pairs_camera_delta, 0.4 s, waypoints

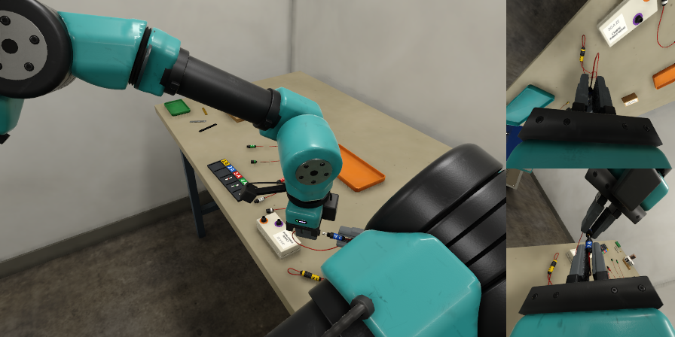R 168 126 602, -93 -18 31, 16 -98 -8, 9. L 101 109 605, 11 69 71, 33 -70 63, 11. Camera 600, -4 -81 -59

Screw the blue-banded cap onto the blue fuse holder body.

R: position x=+0 y=+0 z=+0 grip=-9 | L: position x=+14 y=+3 z=-5 rotation rx=-0.2 ry=+0.2 rz=-0.3 grip=-11
